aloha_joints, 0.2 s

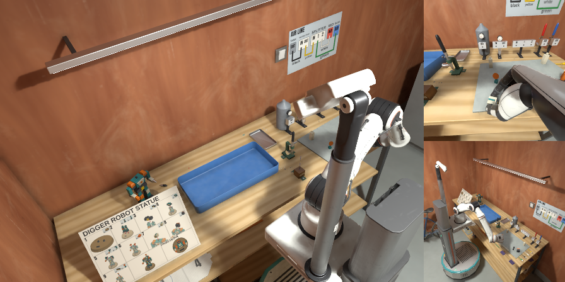R joints 84 53 88 36 76 -108, 310 -491 32, 24 54 -81, 92 -39 1, 9, tips 22 44 177, 22 85 179, 9 62 105, -14 58 94, -30 55 84. Torso joints 557. Base. Camera -339 650 1251, 66 -37 -65, -58 -81 -12
[1.470, 0.932, 1.535, 0.620, 1.332, -1.889, 0.06, 0.022, 0.044, 0.177, 0.022, 0.085, 0.179, 0.009, 0.062, 0.105, -0.014, 0.058, 0.094, -0.030, 0.055, 0.084, 0.557, 0.000, 0.000, 0.000]

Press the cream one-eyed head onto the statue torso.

[1.469, 0.937, 1.527, 0.612, 1.340, -1.891, 0.00, 0.024, 0.065, 0.170, 0.025, 0.065, 0.171, 0.009, 0.062, 0.101, -0.015, 0.058, 0.090, -0.029, 0.055, 0.080, 0.557, 0.000, 0.000, 0.000]
